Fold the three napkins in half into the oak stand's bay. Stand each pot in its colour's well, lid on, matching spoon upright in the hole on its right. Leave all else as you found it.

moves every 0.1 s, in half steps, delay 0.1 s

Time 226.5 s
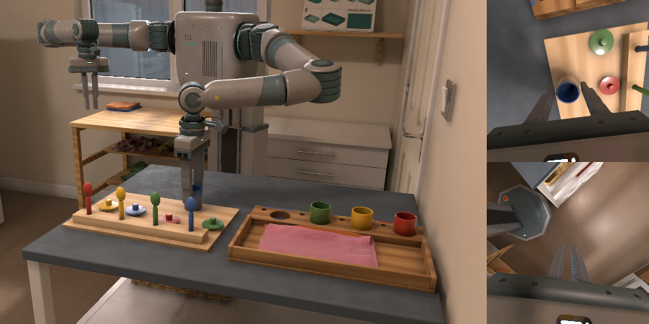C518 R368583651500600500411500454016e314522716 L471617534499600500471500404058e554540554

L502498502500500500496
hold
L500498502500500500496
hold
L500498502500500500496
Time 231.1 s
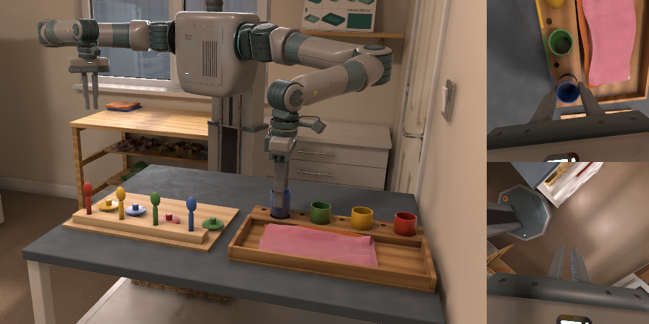C518 R368583651500600500411500454016e314522716 L527613518500600501476501403049e591530573

L500522502e493502495
L500520502
L500516502
hold
hold
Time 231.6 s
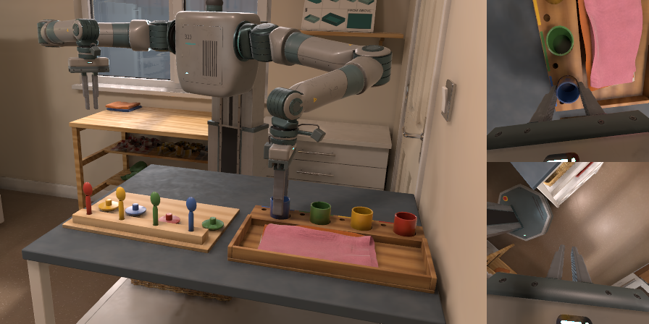C518 R368583651500600500411500454016e314522716 L527617518500600501476501403049e590531573

hold
hold
L500498502500500500524
hold
hold
hold
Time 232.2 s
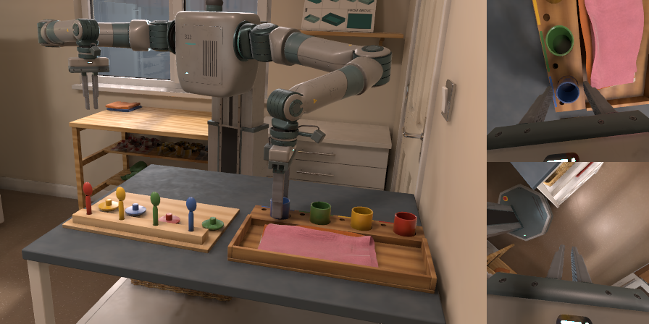C518 R368583651500600500411500454016e314522716 L527618518500600501476501403073e590531573

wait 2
L496472502
L492448503
L480432502
L466432500
L441444493
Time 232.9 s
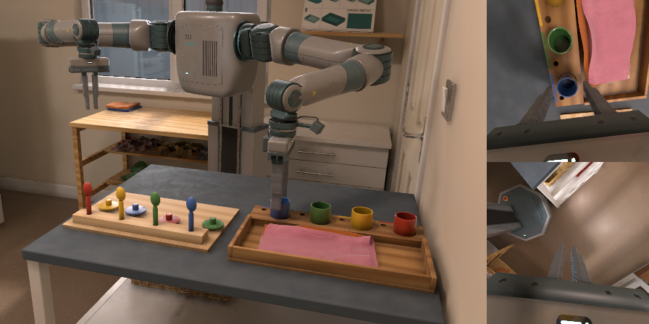C518 R368583651500600500411500454016e314522716 L526611518500600500476500403073e590530573

L417458484500500500496
L400478476
L392492469e413510442
L391506465500500500496
L393512462
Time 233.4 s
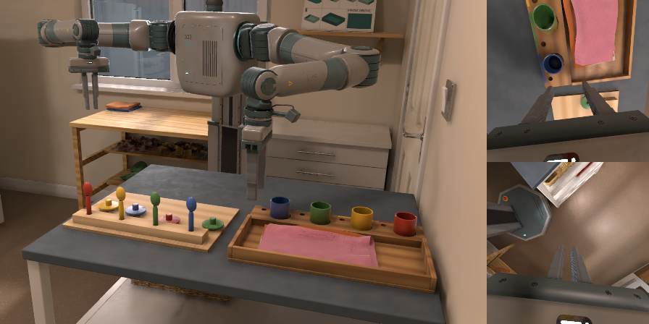C518 R368583651500600500411500454016e314522716 L509605514500600501476501403065e580531565

L399518464498500500496
L406526469
L417542476498500500496
L429556482
L450566490498500500496
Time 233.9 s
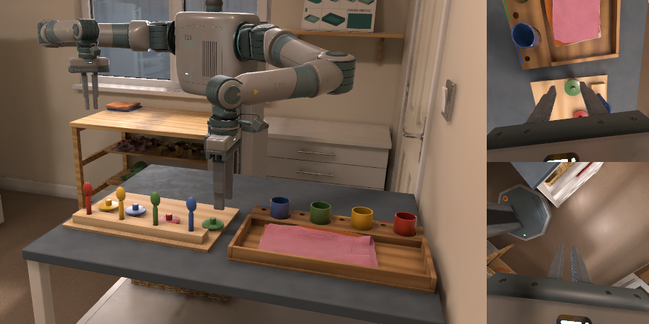C518 R368583651500600500411500454016e314522716 L489612507500600501476501403057e559535555

L471566495
L488548499498500500496
L496528502
L498510502500500502496
hold
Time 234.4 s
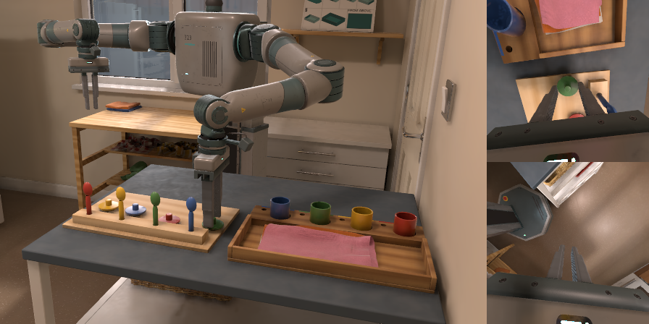C518 R368583651500600500411500454016e314522716 L486621506500600500476500403045e555540554

L500498502500500500496
hold
L502498502500500500496
hold
L502498502500500500495
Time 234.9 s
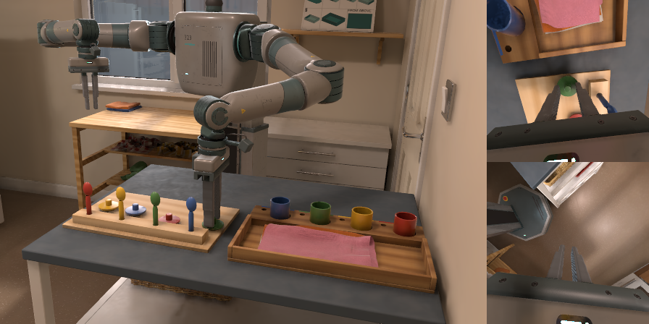C518 R368583651500600500411500454016e314522716 L485621506500600501476500403037e555540554

L504498502
L502498502498500500495
L502498502
L500498502500500500495
hold
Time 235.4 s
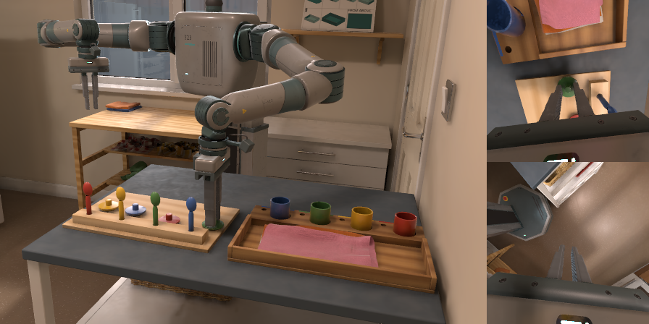C518 R368583651500600500411500454016e314522716 L486621506500600500476500403022e555540554

L500498502500500500495
hold
L502498502500500500495
hold
L500498502500500500495
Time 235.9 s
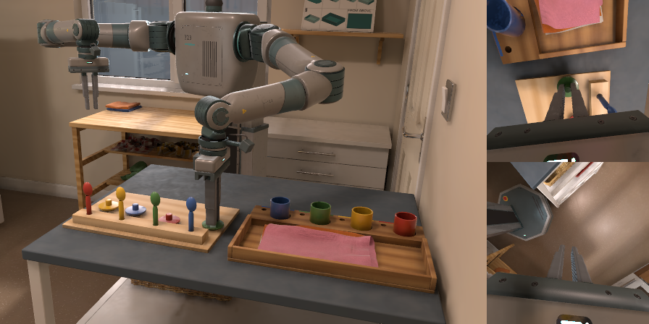C518 R368583651500600500411500454016e314522716 L486621506500600500476500403015e555540554

L500498502
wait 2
L502474504e500484498
L506452503
L517430506
L529424511
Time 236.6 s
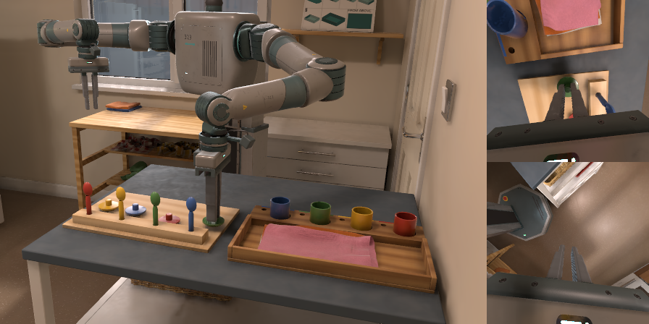C518 R368583651500600500411500454016e314522716 L487616506500600500476500403014e557537554

L548422516
L567426522
L583436524
L594450525
L602464526
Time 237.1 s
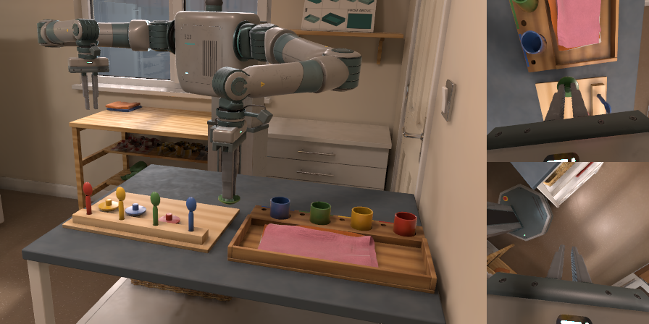C518 R368583651500600500411500454016e314522716 L499603510500600500476500403014e569531559

L608472525
L612480525
L615484522
L617488518
L616492512
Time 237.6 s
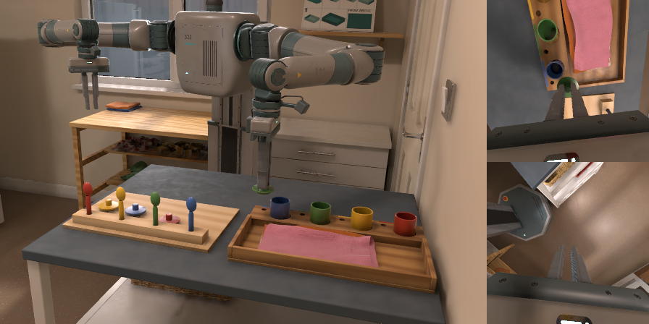C518 R368583651500600500411500454016e314522716 L521599514500600500476500403014e586528569

L612494507
L607498501
L600500496
L596502495
L588504492
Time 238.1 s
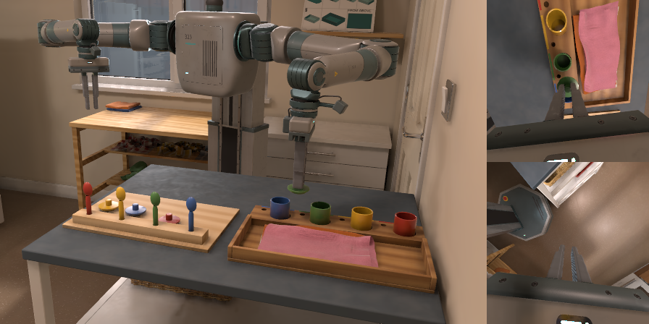C518 R368583651500600500411500454016e314522716 L539599514500600500476500403014e595526577

L578504493
L554504494
L532500498
hold
hold
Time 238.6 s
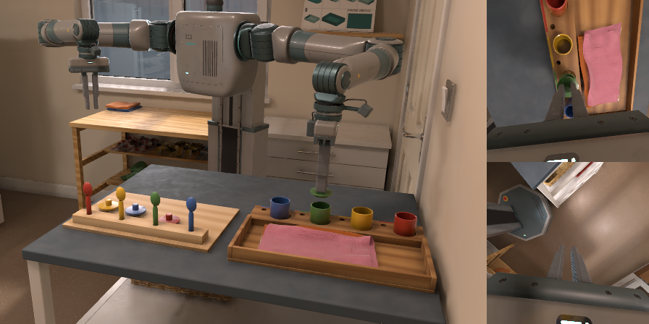C518 R368583651500600500411500454016e314522716 L552600512500600500476500403014e600525582

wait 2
L500506504
L498516502
L498524502
L498526502
L500526502
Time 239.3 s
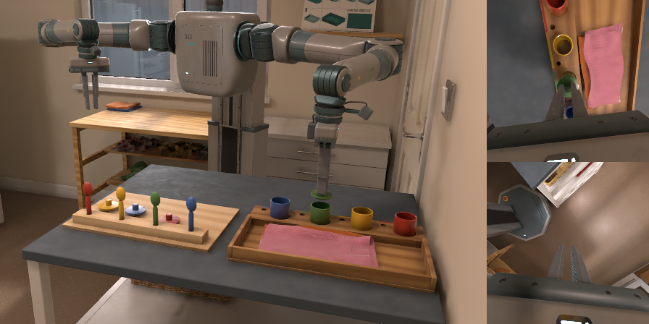C518 R368583651500600500411500454016e314522716 L552603512500600500476500403014e600525582

L500524504
L500522504
L498516502
L498512502
L498508502
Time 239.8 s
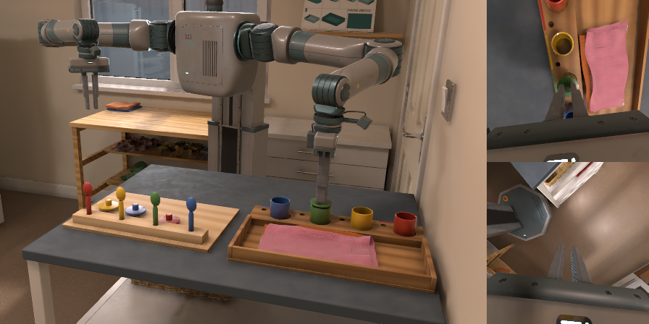C518 R368583651500600500411500454016e314522716 L552608512500600500476500403014e600526581

hold
hold
hold
L500498502500500500521
hold
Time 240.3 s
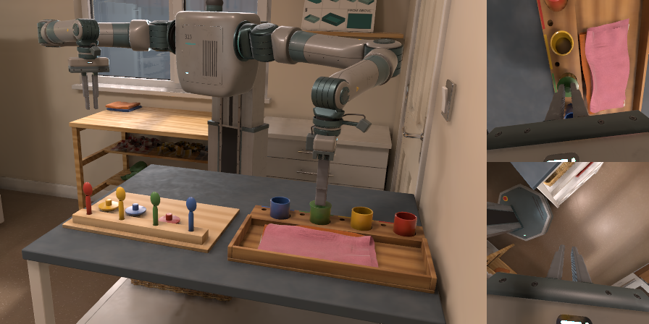C518 R368583651500600500411500454016e314522716 L552609512500600500476500403016e600526581

L500498502
hold
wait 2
L491474505
L479456509
L461450511
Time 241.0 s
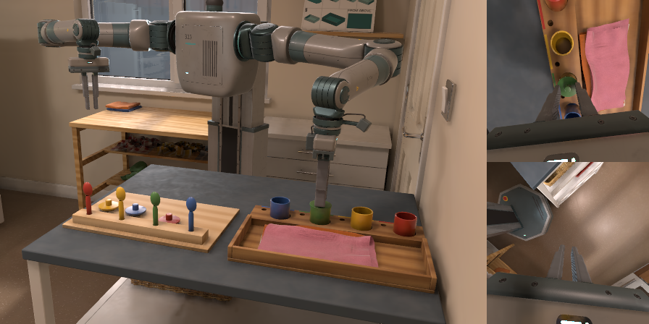C518 R368583651500600500411500454016e314522716 L551607512500600500476500403035e599526581

L445460511
L423474509e470500467
L408482507
L394488505
L388492503
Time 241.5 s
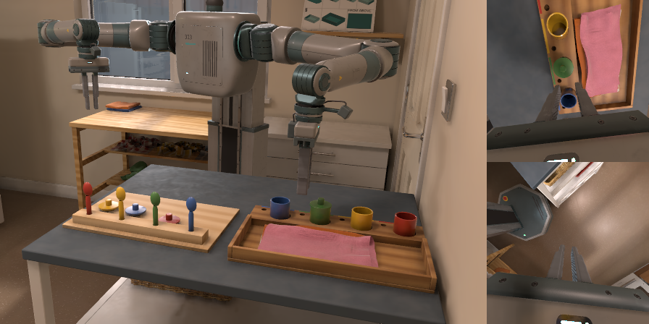C518 R368583651500600500411500454016e314522716 L536601514500600500476500403035e594526576

L384496504
L381498502
L379500498500502500500
L378502494
L378506490500504500500e407514443
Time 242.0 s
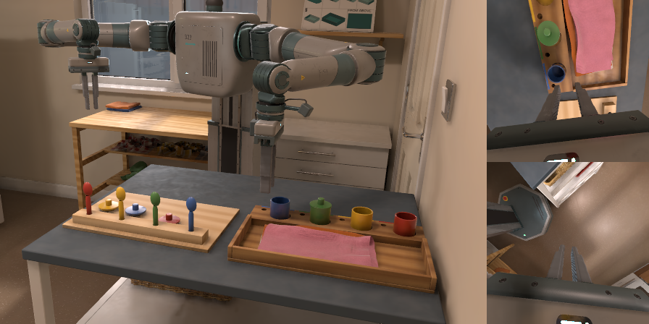C518 R368583651500600500411500454016e314522716 L516601513500600501476501403035e584529568

L378508488e405514447
L378510488498504500500e401512449
L380510490e398512452
L382512492498504502500
L383514496
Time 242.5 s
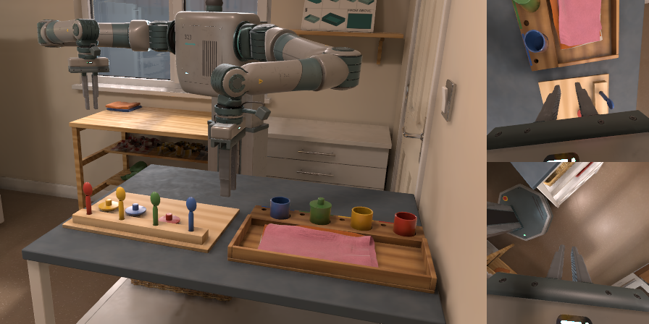C518 R368583651500600500411500454016e314522716 L490604510500600500473500404035e562532556

L385518498
L387522497500502500500
L393528499500504500500
L400534502
L412542504
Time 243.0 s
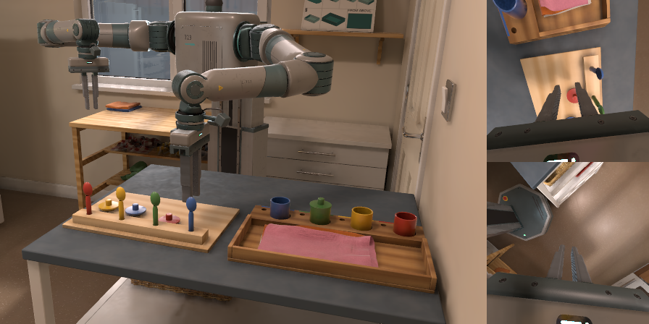C518 R368583651500600500411500454016e314522716 L469609509500600501471501404035e543536550

L428550505
L450558504e445526496
L472562503
L488548503
hold
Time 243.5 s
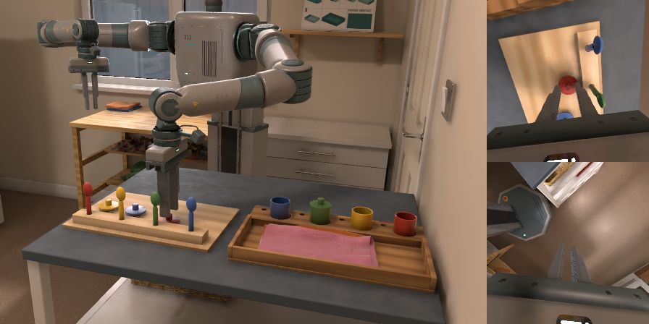C518 R368583651500600499411500454016e314522716 L459620510500600501471501404035e533541549

hold
hold
hold
hold
L500498502500500500495
hold
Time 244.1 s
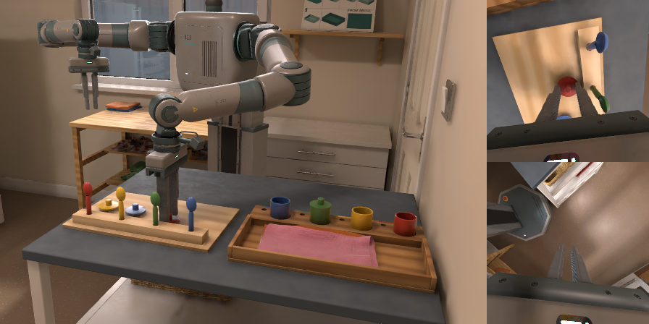C518 R368583651500600499411500454016e314522716 L458621510500600501471500404035e533541550

L500498502500500500495
hold
L502498502498500500495
hold
L502498502500500500495
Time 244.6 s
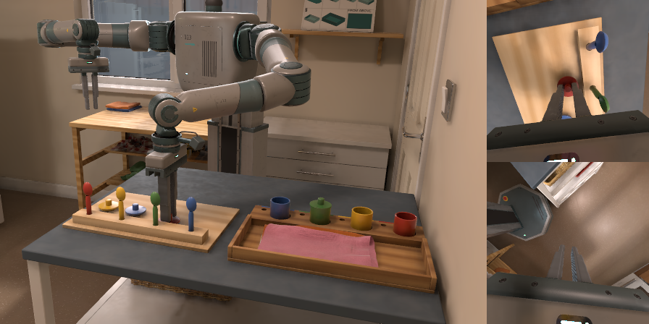C518 R368583651500600500411500454016e314522716 L458621510500600500471500404020e533541550

L502498502500500500500
L500498502500500500495
hold
L500498502500500500495
hold
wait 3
